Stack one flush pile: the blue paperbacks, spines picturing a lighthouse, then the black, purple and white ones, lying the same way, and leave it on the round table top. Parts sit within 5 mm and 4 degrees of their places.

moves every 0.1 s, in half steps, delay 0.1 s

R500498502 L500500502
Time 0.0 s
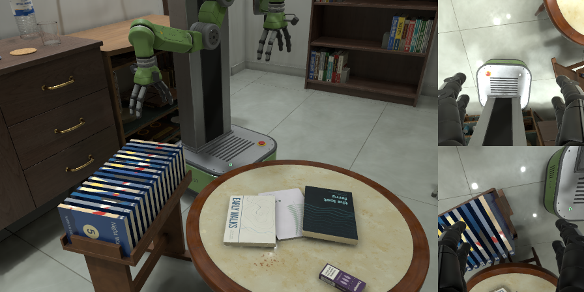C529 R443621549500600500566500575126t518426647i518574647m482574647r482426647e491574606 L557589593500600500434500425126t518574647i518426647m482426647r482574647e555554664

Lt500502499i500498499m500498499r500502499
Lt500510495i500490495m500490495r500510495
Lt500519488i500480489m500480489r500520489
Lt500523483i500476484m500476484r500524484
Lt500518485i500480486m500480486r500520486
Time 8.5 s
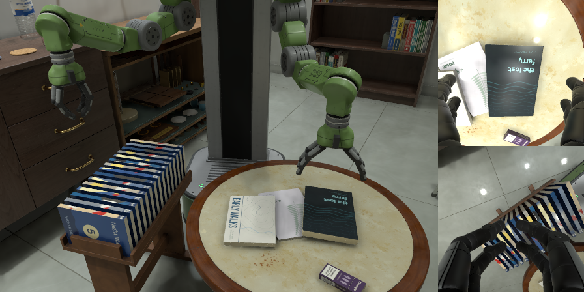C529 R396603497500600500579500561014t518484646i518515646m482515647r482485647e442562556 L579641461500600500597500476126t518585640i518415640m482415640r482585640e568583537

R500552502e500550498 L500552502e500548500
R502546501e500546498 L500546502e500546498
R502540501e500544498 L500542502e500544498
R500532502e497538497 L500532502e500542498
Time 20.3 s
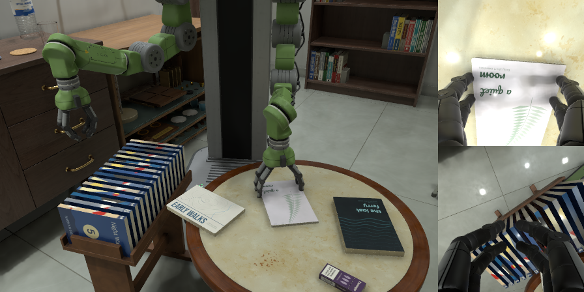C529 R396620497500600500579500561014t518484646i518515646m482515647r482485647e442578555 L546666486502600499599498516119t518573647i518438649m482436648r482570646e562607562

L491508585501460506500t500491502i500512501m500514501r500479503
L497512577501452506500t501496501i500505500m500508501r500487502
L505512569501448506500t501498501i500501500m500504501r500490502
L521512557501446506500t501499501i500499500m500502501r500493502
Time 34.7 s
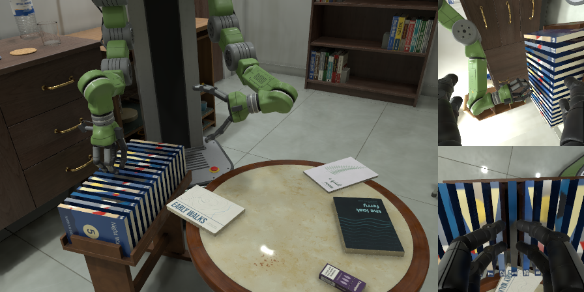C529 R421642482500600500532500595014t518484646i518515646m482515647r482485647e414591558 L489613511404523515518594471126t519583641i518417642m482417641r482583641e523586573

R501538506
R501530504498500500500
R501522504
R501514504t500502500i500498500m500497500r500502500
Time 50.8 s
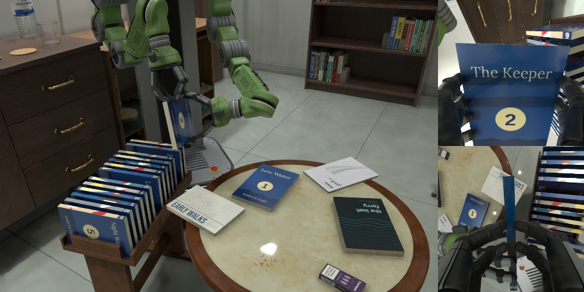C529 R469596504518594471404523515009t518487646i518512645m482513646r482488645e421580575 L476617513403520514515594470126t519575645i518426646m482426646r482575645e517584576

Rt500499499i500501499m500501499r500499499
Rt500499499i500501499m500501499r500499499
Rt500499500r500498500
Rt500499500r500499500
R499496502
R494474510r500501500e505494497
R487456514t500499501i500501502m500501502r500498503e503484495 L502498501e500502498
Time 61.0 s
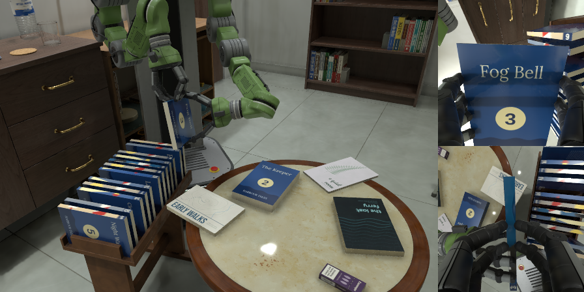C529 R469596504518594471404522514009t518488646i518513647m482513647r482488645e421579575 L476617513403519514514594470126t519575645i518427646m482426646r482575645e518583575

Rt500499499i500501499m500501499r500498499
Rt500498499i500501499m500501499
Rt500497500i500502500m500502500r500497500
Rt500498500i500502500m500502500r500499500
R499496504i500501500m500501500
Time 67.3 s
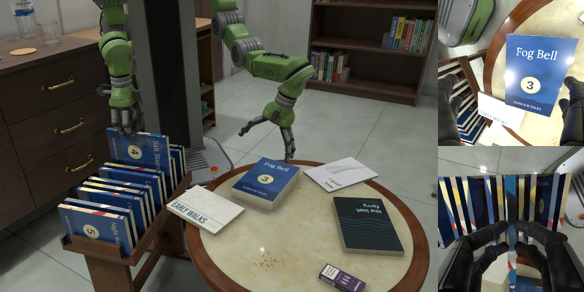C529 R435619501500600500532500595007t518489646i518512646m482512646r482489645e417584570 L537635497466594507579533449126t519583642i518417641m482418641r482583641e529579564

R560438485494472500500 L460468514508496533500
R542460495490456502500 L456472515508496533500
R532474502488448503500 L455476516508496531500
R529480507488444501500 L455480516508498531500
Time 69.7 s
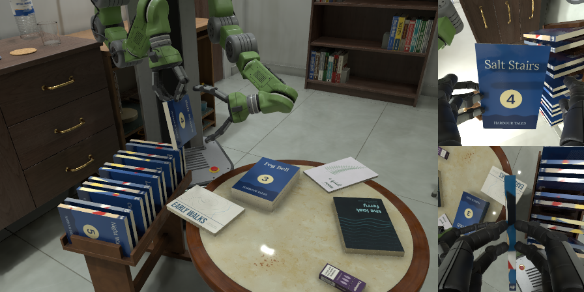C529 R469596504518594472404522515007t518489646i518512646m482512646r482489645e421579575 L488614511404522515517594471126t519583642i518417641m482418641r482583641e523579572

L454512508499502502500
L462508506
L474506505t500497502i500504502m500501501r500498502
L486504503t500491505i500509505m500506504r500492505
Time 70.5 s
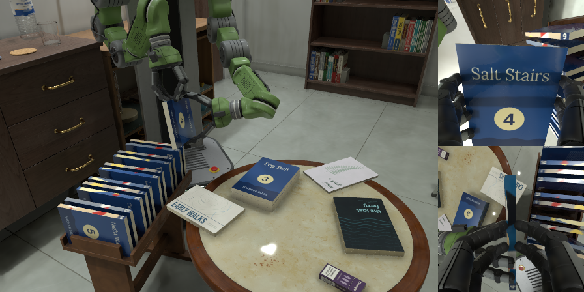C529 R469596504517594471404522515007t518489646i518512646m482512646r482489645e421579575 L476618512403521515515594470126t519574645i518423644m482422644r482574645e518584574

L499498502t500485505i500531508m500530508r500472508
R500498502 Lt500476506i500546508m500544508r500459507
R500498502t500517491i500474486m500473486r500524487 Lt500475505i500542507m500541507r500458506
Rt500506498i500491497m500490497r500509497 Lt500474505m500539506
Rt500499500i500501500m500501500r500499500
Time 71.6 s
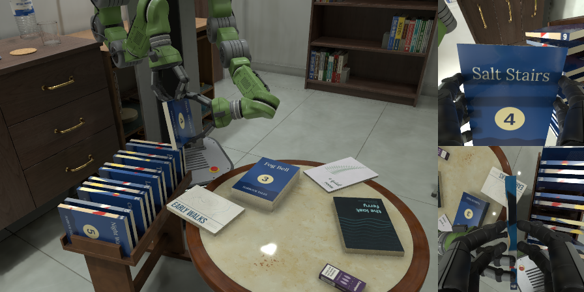C529 R469596504517594471404522515017t518484646i518517646m482517646r482485645e421579575 L476618512403521515515594470126t519574645i518426645m482425645r482574646e518584575

R494474510e501490496
R487456514t500500501i500498501m500499501r500499502e502486493 L502498500
R472470497502508500500t500503499i500496499m500497499r500501500e501492487 L516502498498500499500
R457498470504518499500t500511495i500485494m500485495r500513495 L531510494499500494500
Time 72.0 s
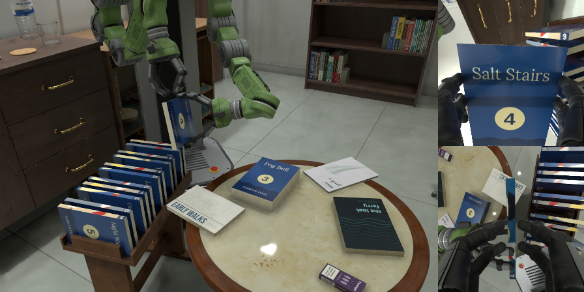C529 R466590505517594471404523517016t518484647i518516646m482517646r482484646e421577574 L478618512404521515516594470126t519574645i518426646m482425645r482574646e518583574

R443526448508530498500t500501499i500499499m500500501r500500501 L546516488496500485500t500473505i500540506m500537506
R437540438510542498500t500497501i500503502m500502502 L556518486494502475500
R434546434510548498500 L566520485491504465500
R436546434510552498500r500497501 L570522482490504459500
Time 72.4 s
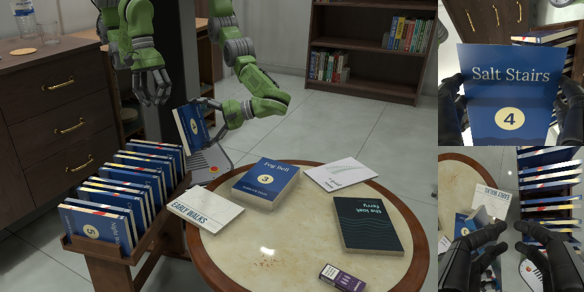C529 R455596493512596473411523541011t518486646i518513646m482514646r482486646e421579570 L488622509407535515528590467126t519574645i518426645m482425645r482574646e522582571

R436546436510554498500 L570522482487504456500
R439544439510554498500 L566520483486506454500
R441542441510554498500 L564520484488504454500
R441542441509556496500 L562520486488504454500
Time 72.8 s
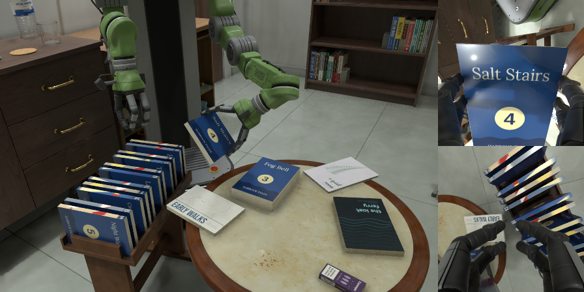C529 R441607479505598479435519574014t518485646i518515647m482515646r482484647e420582559 L504628505425564514554573458126t519574645i518426645m482425645r482574646e524580569

R441542441509556496500 L562520486488504454500
R441542441510554498500 L560520485488506454500
R439542439510554498500 L560522485488506454500
R438544437510556498500 L562522486488504454500
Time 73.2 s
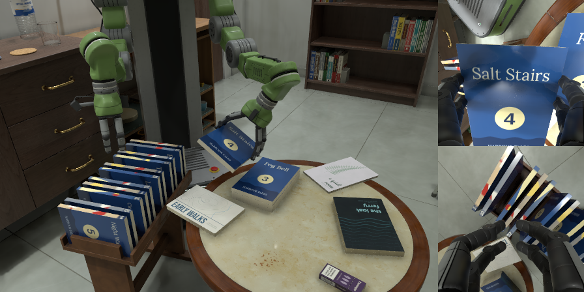C529 R428617466500599487471512595014t518485646i518515647m482515647r482484647e418583547 L518634502452587510574547451126t519574645i518426645m482425645r482574646e524582568

R438544435510554498500 L564524486486504454500
R436546434507552496500 L566528483487504456500
R438554435507550496500 L566532483489504457500
R444562442506546499500 L562536486491504463500
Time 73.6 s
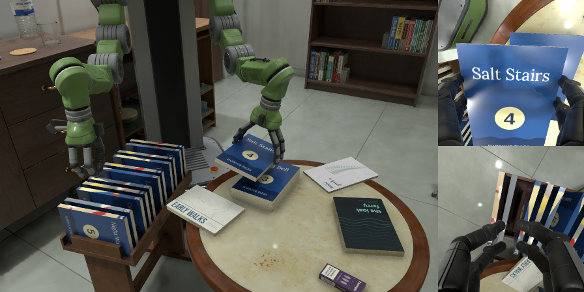C529 R414627452499600496511504599014t518485646i518515647m482515647r482484647e414580532 L534641498483598504583516447126t519574645i518426645m482425645r482574646e522587569

R461564460504532499500 L551538489491504473500t500472506m500536506
R480558480500518498500 L533536493494502485500
R492536494 L518520497
R500510500496502501500 L504506501
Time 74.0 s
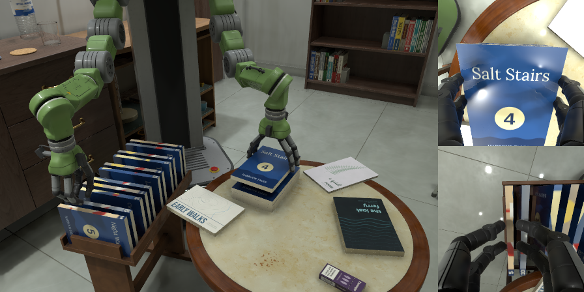C529 R406641444500600501532499595014t518485646i518515647m482515647r482484647e409575521 L544649495500600500583501445126t519574646i518426645m482425645r482574646e521591569

hold
R502498501
hold
R500502502 L500500500
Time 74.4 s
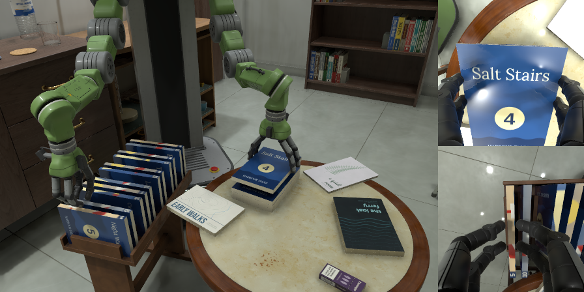C529 R407641444500600500532500595014t518485646i518515647m482515647r482484647e409576521 L545650495500600500583500445126t519574646i518426645m482425645r482574646e522591569

R504518501 L500510500
R508534498 L499520502
R509538496 L500522502
R506532499 L500520500
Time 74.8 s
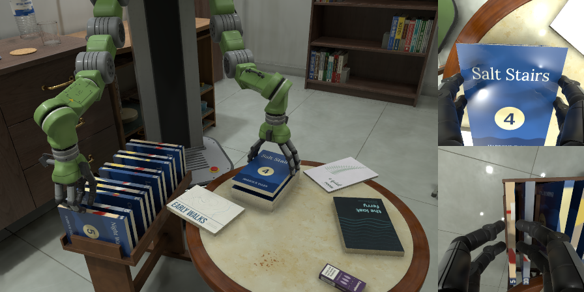C529 R408647443500600500532500595014t518485646i518515647m482515647r482484647e410576520 L544653495500600500583500445126t519574646i518426645m482425645r482574646e521591569

R504522501 L500512500
R504514501t500502500i500497500m500498500r500503500 L499508502t500479505i500530506m500526506r500469506
R503510503t500504500i500501500m500501500r500505500 Lt500493502i500510503m500509503r500490503
Rr500505500 Lt500501500i500499500m500499500r500501500
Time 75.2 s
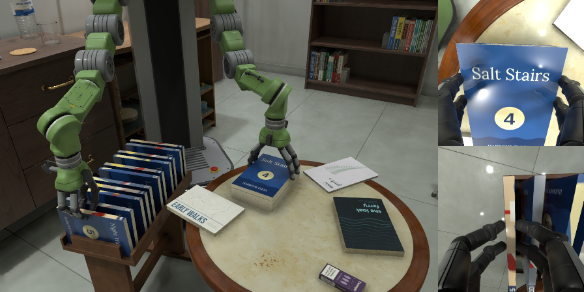C529 R408650442500600500532500595012t518486646i518513646m482514646r482485647e410574518 L544656495500600500583500445126t519574646i518425645m482425645r482574646e521592569

Rt501500500i500499500m500500501r500501499 Lt500502500
Rt500508497i500485495m500486495r500513494 Lt500502500i500499500m500499500r500502499
Rt500517491i500473487m500473487r500525486 Lt500502500i500499500m500499500r500502499
Rt500523487i500466480m500467480r500534480 Lt500505498i500496498m500496498r500505497
Rt500523487i500468481m500468481 Lt500507496i500493496m500493496r500508496
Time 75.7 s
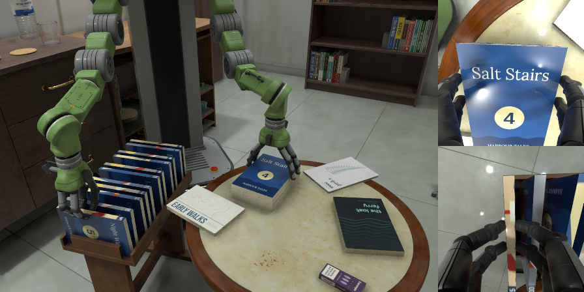C529 R409651442500600500532500595008t518487646i518512646m482512646r482487646e410574518 L544656495500600499583500445126t519577645i518422644m482422644r482577645e521592569

Rm500469482 Lt500505496i500495497m500495497r500506497
Rt500522488 Lm500498498r500503498
hold
hold
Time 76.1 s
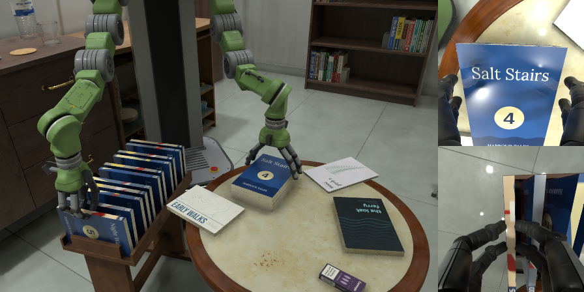C529 R409651442500600500532500595007t518488646i518511645m482512645r482488646e410574518 L544656495500600499583500445126t519583641i518417641m482417641r482583642e521592569

R501502506 L500496502
R502492508 L500484502t500499501
R502478508 L499470502500498502500
R501462506 L495460503502498508500
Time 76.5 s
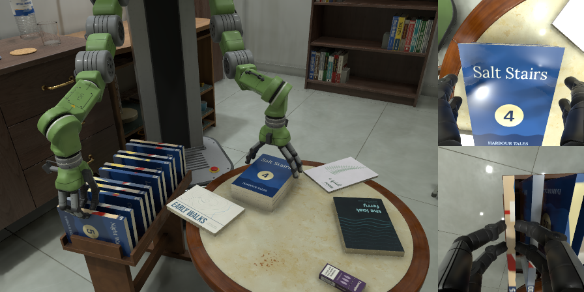C529 R409650443500600500532500595007t518488646i518512645m482512645r482488646e410575519 L544654495500600500584500445126t519583641i518417641m482417641r482583641e521592569

R501448504 L489454505502498516500
R501436504 L478456510506498523500
R500428502 L466464513507498527500
R500416500 L460468512507498529500
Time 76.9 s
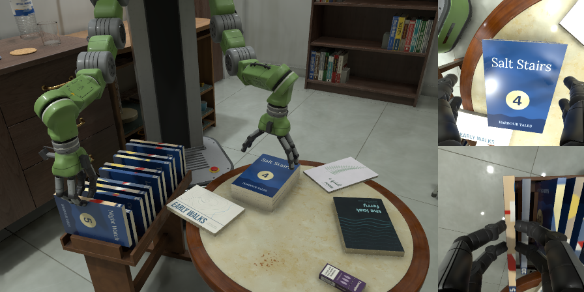C529 R409639443500600499532501595007t518488646i518512645m482512645r482488646e411576521 L540645496487599502584512446126t519583642i518417641m482417641r482583641e523589568

R499406502 L458472515508498531500
R500392502 L460472514508498531500
R504390507502496500500 L460474514508496531500
R525404525499478502500 L460474514508496531500e510488491
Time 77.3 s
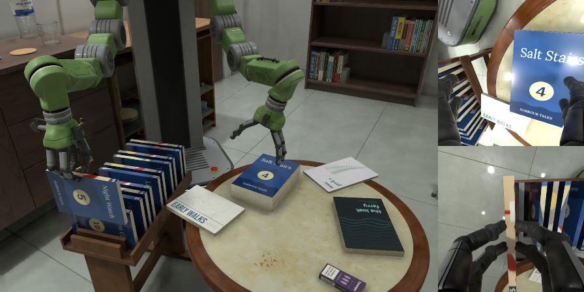C529 R409618443500600499532501595007t518488646i518512645m482512645r482488646e410570520 L531638499466594507580533449126t519583642i518417641m482417641r482583641e525585567

R547430548493460504500 L462476514508496531500
R562458565490452502500 L464476513508498531500
R567478569491448504500 L463476516508498531500
R567486569491446504500 L462476514508496531500
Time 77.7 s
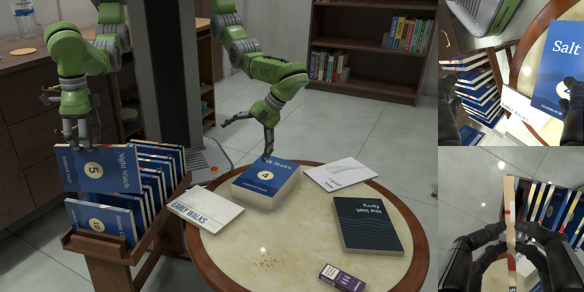C529 R419605454499600492503508600007t518488646i518512645m482512645r482488646e415570529 L522633502445583511571553453126t519583642i518417641m482417641r482583641e527582567

R565488568491446504500 L464476511508496531500
R562488565491446504500 L464476511508498531500
R562488563491444504500 L462476514508498531500
R562490563491444504500 L462476514506496531500
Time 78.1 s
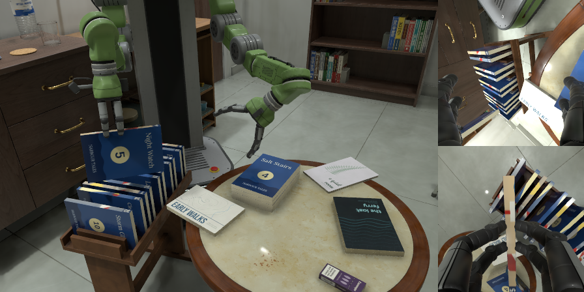C529 R433603468500598483463516591007t518488646i518512645m482512645r482488646e420575545 L513628504427567514558571459126t519583642i518417641m482417641r482583641e528578566

R560490563490446502500 L462476514506496531500
R560488563490446502500 L458476515508496531500
R562488563491444504500 L458476515507498529500
R564488564491444504500 L456474515507498529500
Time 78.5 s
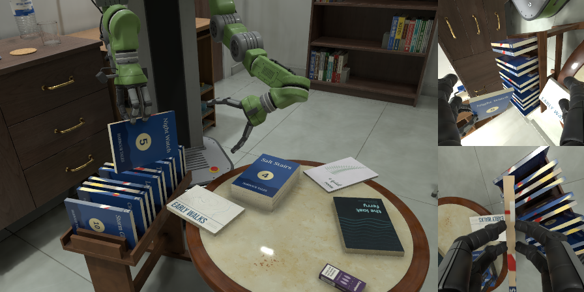C529 R446601481506597475429521567007t518488646i518512645m482512645r482488646e421579558 L504622507414548514541584464126t519583642i518417641m482417641r482583641e528576567

R564488566490446502500 L456474515507498527500
R565488570490448502500m500468481r500532481 L460476514506498523500
R565488568490452502500 L464478513505498519500
R561490561492460502500 L468482510504498517500
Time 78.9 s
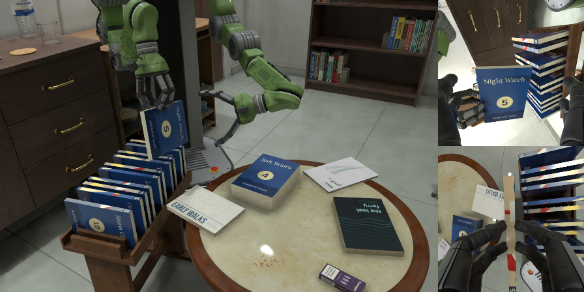C529 R461598495513595471408523533007t518488646i518512645m482512645r482488646e422580569 L494616509406531515525592469126t519583642i518417641m482417641r482583641e526575569

R548492550494470501500 L473486509503498514500e490512509
R528494528498482500500 L485490506500498508500e494512508
R509496510 Le499506502
hold
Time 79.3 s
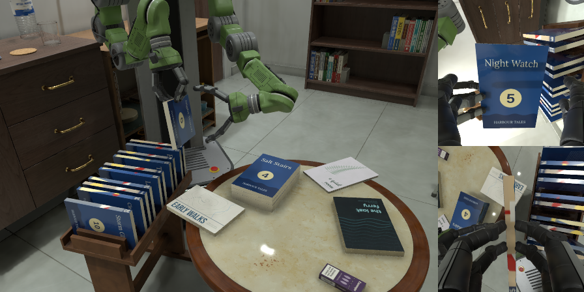C529 R469597504517594471403522514007t518488646i518512645m482512645r482488646e422581575 L490613511404523514518594470126t519583642i518417641m482417641r482583641e524577571

hold
hold
R499488502e500486500 L499488502e501490496
R499472502e500470500 L499472502e501474496
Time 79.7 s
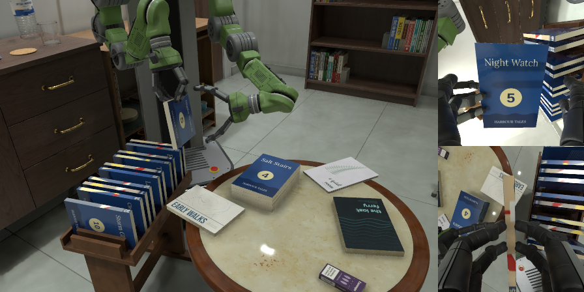C529 R469596504517594471404522514007t518488646i518512645m482512645r482488646e422580575 L490613511404522514517594471126t519583642i518417641m482417641r482583641e524576571

R499456502e501458498 L500458502e501460498
R499450502e501452498 L500452502e501454498
R500448502e501452498 L499450502e501452498
R500458502e501456498 L499458502e501456496
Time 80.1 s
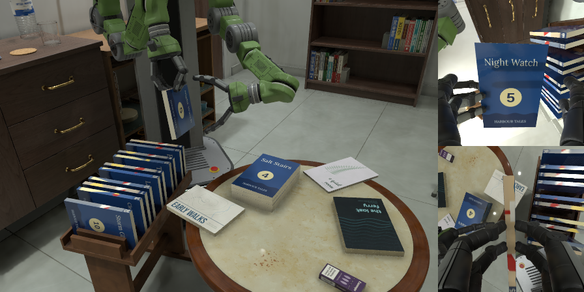C529 R469587504518594471404522514007t518488646i518512645m482512645r482488646e422573575 L490604511404523514518594470126t519583642i518417641m482417641r482583641e524569571

R498472500e500470500 L499472502e501470496
Le501488496
hold
R500496502
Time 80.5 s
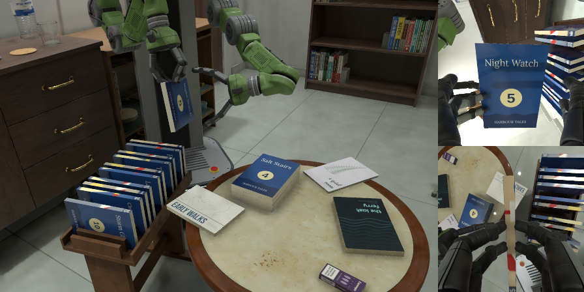C529 R469583504517594471404522514007t518488646i518512645m482512645r482488646e421566575 L490599511404522514518594471126t519583642i518417641m482417641r482583641e524562571

hold
hold
L477504506500502502500
R499498502 L455512509501502504500
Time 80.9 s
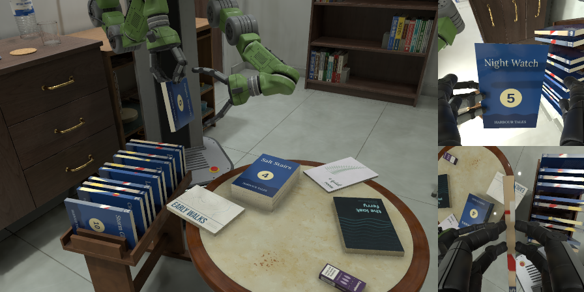C529 R469583504517594471404522514007t518488646i518512645m482512645r482488646e422566575 L489599511404522514517594470126t519583642i518417641m482417641r482583641e524562571

L447514510501500506500
L451510509
L461508508500500502500
L473508507t500497502i500504502m500501501r500498502
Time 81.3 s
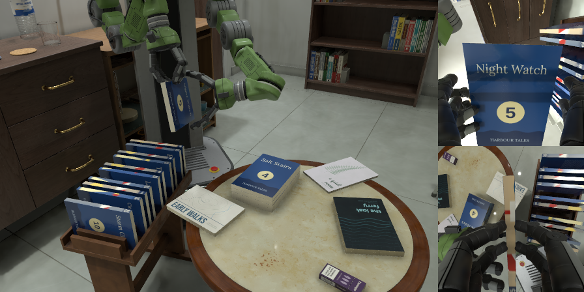C529 R469583504517594471404522514007t518488646i518512645m482512645r482488646e421566575 L478602513403519515515595471126t519583642i518417641m482417641r482583641e519567574

L485502504t500492505i500509506m500507505r500492505
L495500503t500488504i500512505m500511505r500488505
Lt500489503i500512504m500512505r500486504
Ri501468482m501468481r501532482 Lt500499500i500504502m500502501r500498501
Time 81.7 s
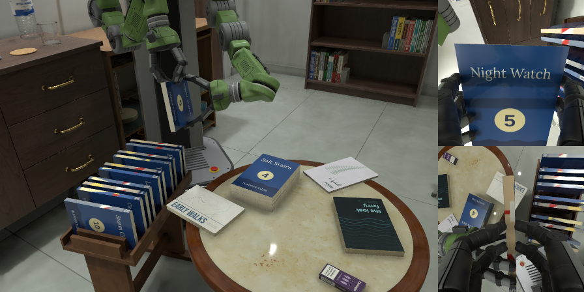C529 R469583504517594471404522514007t518488646i518512645m482512645r482488646e421566575 L476603513403519515514595471126t519575645i518423645m482423645r482576645e518568575

Lt500494502i500519506m500515505r500486505
Lt500483505i500535508m500532508r500469508
Lt500474506i500547507m500543507r500456507
R500498502t500517491i501475487m501475486r501525487 Lt500474506i500545507
Rt500506498i500491497m500491497r500509497 Lt500474506
Rt500499500i500501500m500501500r500499500
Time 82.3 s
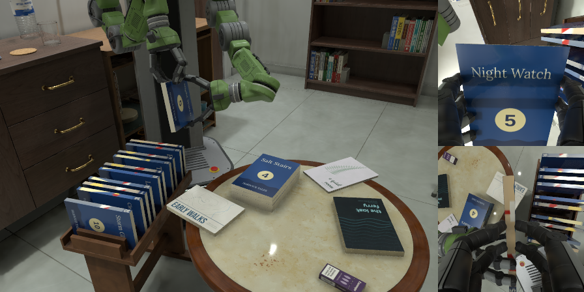C529 R469583504517594471404522514008t518488646i518512646m482512645r482488646e421566575 L476603513403519515514595471126t519575645i518426646m482426646r482575645e518568575

Rt500499500i500501500m500501500r500499500 Lm500539507
Rt500499500i500501500m500501500r500498500
Rt500498499i500501499m500501499
Ri500501499r500498499
Ri500501499m500501499
R499494502i500501500r500499500
R494474510
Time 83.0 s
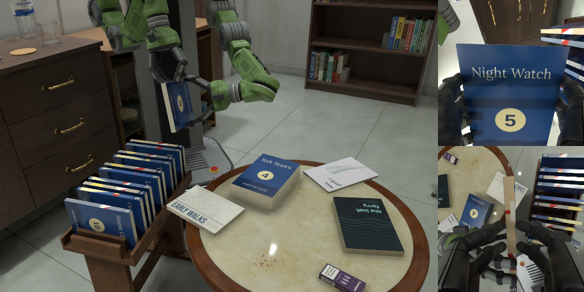C529 R469583504518594471404522514015t518484645i518515645m482516645r482485646e421566575 L476603513403519515514595472126t519575645i518426646m482426646r482575645e518568575

R488458519500502500500t500500501i500500501m500500501r500500501e500482500 L502498501
R480476528502510500500t500501500i500497499m500498500r500504499e490494511 L516506498500500498500
R474510534504518499500t500509497i500486495m500486495r500515494 L531514492499500494500
R470542535508532498500t500501500i500497500m500498500r500503499 L546520488494502485500t500472506i500543507
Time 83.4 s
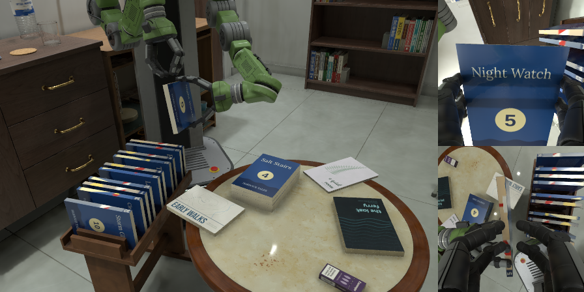C529 R465579509516594471405523521010t518486645i518512645m482513645r482489645e419565578 L479605512403521515516595472126t519575645i518426646m482426646r482575645e519568573

R468560535512544497500t500508498i500488496m500488496r500512496 L556526486492504475500
R468566535512550497500t500495502i500508503m500507503r500491503 L566532483491504465500
R470564535512552497500t500496502r500492503e477526533 L572534482489504457500e510492491
R471560532512552497500 L572532482488504454500
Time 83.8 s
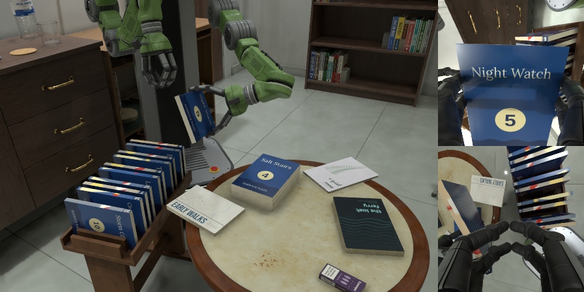C529 R458593516509596474420522555009t518487646i518511645m482512645r482489645e414573586 L494613508412544516537586465126t519575645i518426646m482426646r482575645e524566569

R471558530512552497500 L568532483488504454500
R473556530512552497500 L564530484486504454500
R473556530514552497500 L562532484486506452500
R473554530514552497500e485512522 L564532484488506452500e496506501
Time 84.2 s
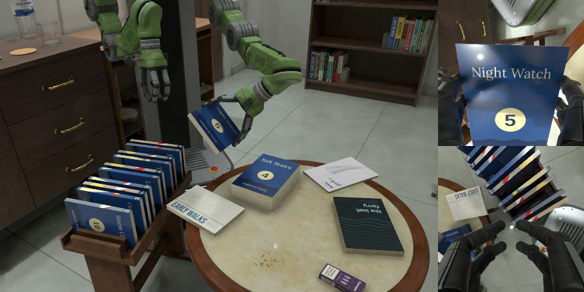C529 R452604522503598480444519581015t518485647i518515646m482515646r482485647e411577590 L507620505430570514559569458126t519575645i518426646m482426646r482575645e525567568

R472554528512552497500 L562530484488504452500
R473556530512552497500 L562530484486504452500
R473558530512552497500 L562534484486506454500
R471560530511552495500 L566536483488506454500
